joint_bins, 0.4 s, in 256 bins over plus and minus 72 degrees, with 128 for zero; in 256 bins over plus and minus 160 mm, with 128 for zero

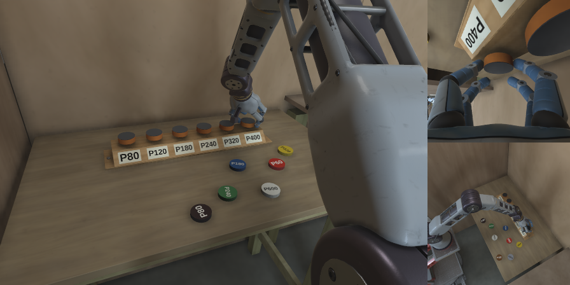R joints 13 46 93 -72 24 11, 967 -257 72, 41 -49 -77, 76 65 -1, 49, tips 19 -32 147, 18 33 147, -18 24 146, -18 -25 146. Torso joints 439. Camera 223 207 465, 79 -35 -50, -38 -92 6

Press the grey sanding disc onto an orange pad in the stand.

128 126 128 134 129 123 135 128 122 128 128 133 128 128 139 129 128 117 129 128
